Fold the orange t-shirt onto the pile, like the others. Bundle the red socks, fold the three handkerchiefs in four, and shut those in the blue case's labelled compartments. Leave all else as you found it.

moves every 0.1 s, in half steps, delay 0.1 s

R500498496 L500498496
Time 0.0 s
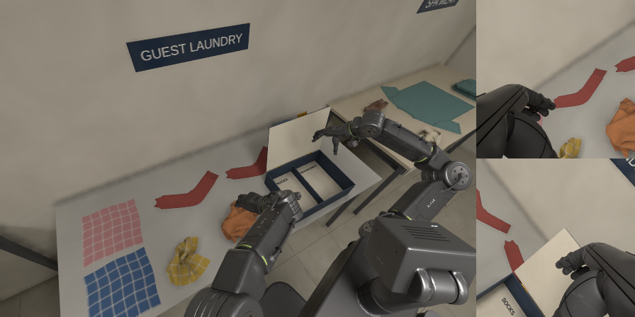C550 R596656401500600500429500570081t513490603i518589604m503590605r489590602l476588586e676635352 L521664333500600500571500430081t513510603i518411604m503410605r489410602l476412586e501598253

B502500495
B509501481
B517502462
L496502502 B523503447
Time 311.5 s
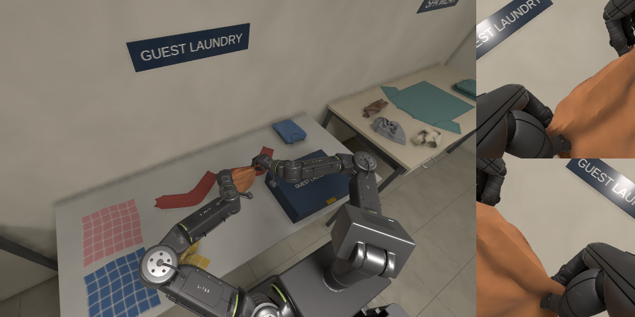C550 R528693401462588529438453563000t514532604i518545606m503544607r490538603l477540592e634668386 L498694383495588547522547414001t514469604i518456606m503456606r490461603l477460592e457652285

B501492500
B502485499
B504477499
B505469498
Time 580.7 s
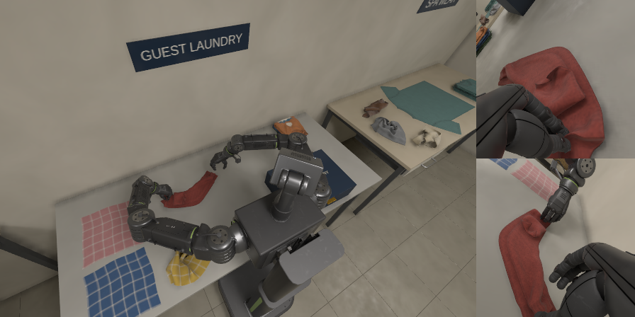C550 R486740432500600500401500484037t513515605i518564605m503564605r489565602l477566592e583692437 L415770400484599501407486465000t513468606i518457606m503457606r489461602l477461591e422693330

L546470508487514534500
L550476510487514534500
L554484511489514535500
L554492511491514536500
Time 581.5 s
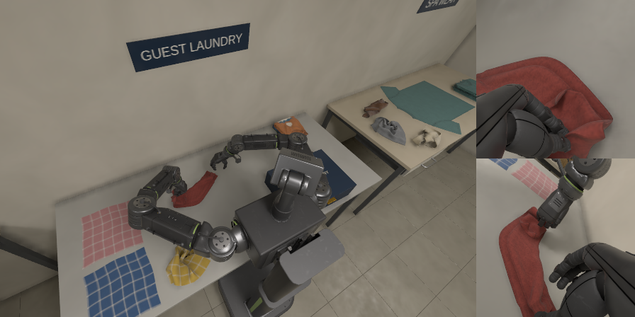C550 R486740432500600500401500484037t513515605i518564605m503564605r489565602l477566592e583692437 L430765403444583496418444485000t513468605i518457606m503457606r489462602l477461591e425682340

L528518504495512529500
L520516502496510523500
hold
L505504499
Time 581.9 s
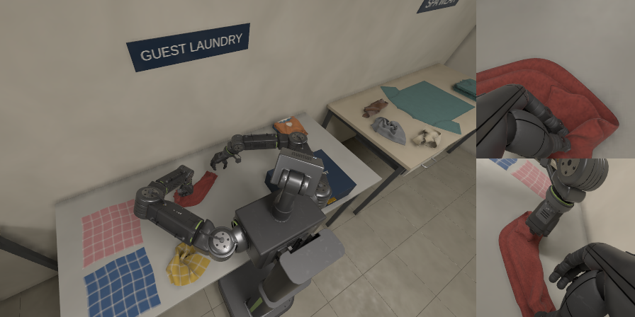C550 R486739432500600500401500484037t513515605i518564605m503564605r489565602l477566592e583691437 L434768404430572498429430492000t513468605i518457606m503457606r489462602l477461591e428681346

hold
hold
hold
hold
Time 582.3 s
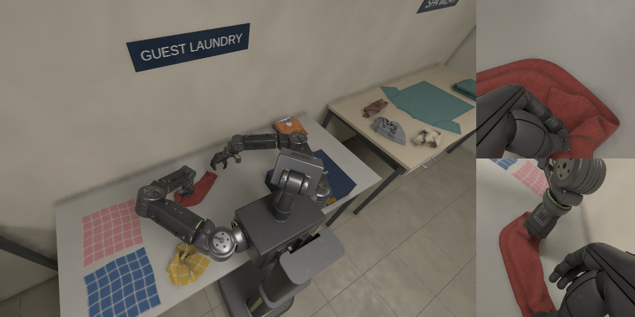C550 R486739432500600500401500484037t513515605i518564605m503564605r489565602l477566592e583691437 L434768404430571498429430493000t513468605i518457606m503457606r489462602l477461591e428681346

L499496497t506457471i497524486m501512492r499497501l498497501
L497492498499498497500t502480491i499504498m500495499r499488502l495485503
L495490497500498496500t500517501i500476502m500476501r499468502l497468501
L494490499501496494500t500534500i500467500m500467500r498463500l500466499
L494492499501496494500t500542499i499467498m500470499r501474499l502475497
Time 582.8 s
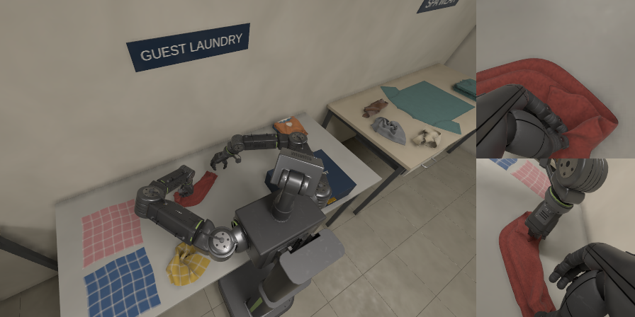C550 R486740432500600500401500484037t513515605i518564605m503564605r489565602l477566592e583691437 L434767404431573497428431492026t513477606i518439608m503437607r488435605l473433594e428681345

L494492499501496494500t500526498i500480497r502488498l502488497
L495494497501498494500t500509498r502494498l503493497
L495494497501498494500i500498500l502496498
L497494498501496494500
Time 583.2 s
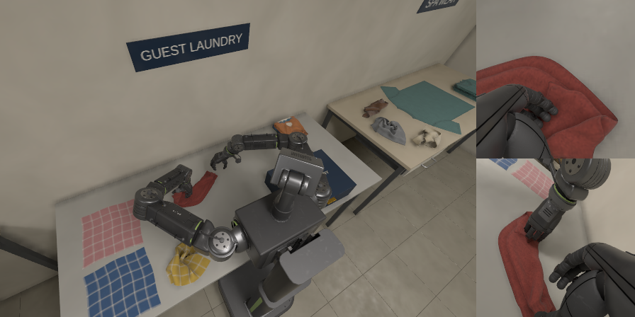C550 R486740432500600500401500484037t513515605i518564605m503564605r489565602l477566592e583691437 L432766404434575497425434490069t513502604i518420605m503420605r489421602l477421590e427681343

L497494498501496494500
L495494497501496494500r500499500
L493494496501498494500
L493494496501498494500
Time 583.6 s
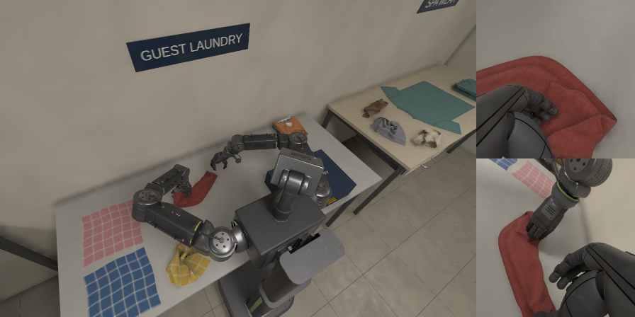C550 R486740432500600500401500484037t513515605i518564605m503564605r489565602l477566592e583691437 L432765404437578496423437488069t513502604i517420606m503420605r489420602l477422590e426681342

L494494499501498494500
L495494497501496494500
L495494497500496496500
L495494497500496496500
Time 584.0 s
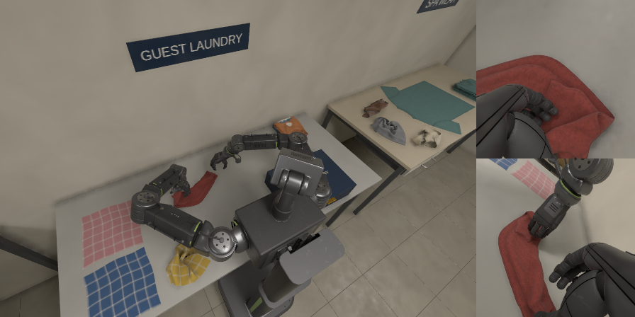C550 R486740432500600500401500484037t513515605i518564605m503564605r489565602l477566592e583691437 L430765403441580495421441486069t513502604i517420606m503420605r489420602l477422590e425681340

L495494497501496494500
hold
hold
hold
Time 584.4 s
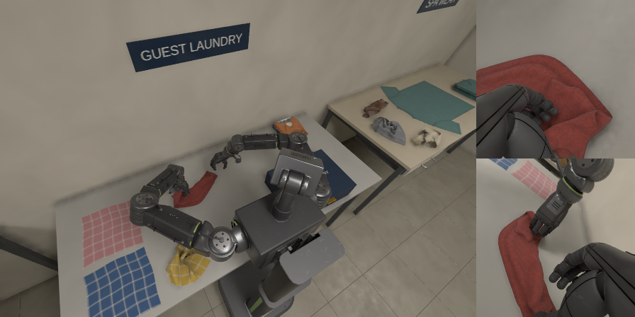C550 R486740432500600500401500484037t513515605i518564605m503564605r489565602l477566592e583691437 L429764403443582494419443485069t513502604i517420606m503420605r489420602l477422590e425682339

L501500498
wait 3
L499500497500500496500
L498500496503500488500
L497504494505498480500
L496506491506498473500
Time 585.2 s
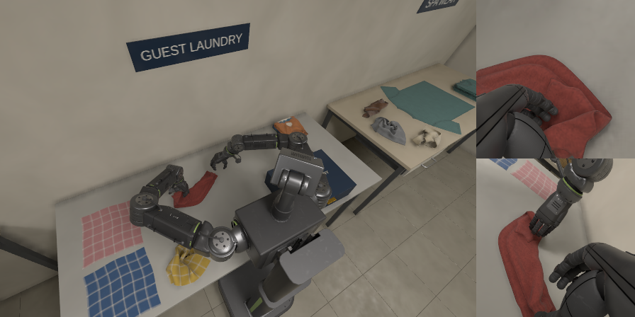C550 R486740432500600500401500484037t513515605i518564605m503564605r489565602l477566592e583691437 L429765403447584495417447484069t513502604i517420606m503420605r489420602l477422590e424683337

L494508490508498470500
L492508491507498467500
L492510491507496467500
L493510489507496467500
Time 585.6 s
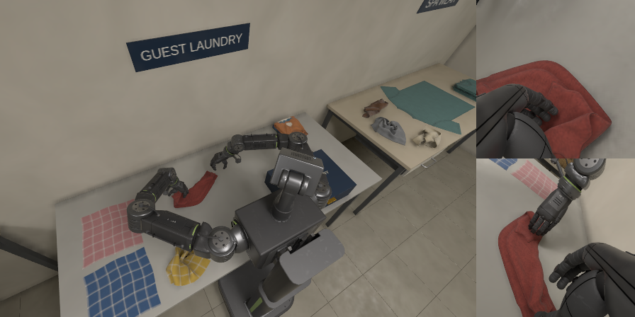C550 R486739432500600500401500484037t513515605i518564605m503564605r489565602l477566592e583691437 L428767401463593498409463481069t513502604i517420606m503420605r489420602l477422590e423688333

L494510490507496467500
L493512492507498467500
L494514494509498468500e503530499
L496516495509498468500e505530503
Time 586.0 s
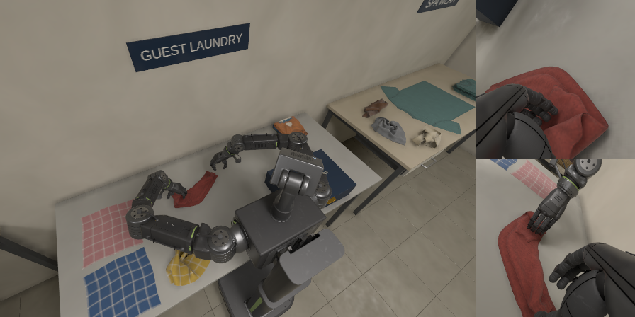C550 R486739432500600500401500484037t513515605i518564605m503564605r489565602l477566592e583691437 L427769400480598501404481478069t513502604i517420606m503420605r489420602l477422590e422692330

L498518496509498468500
L498518496507498467500
L499516497507498472500
L499512497505498480500
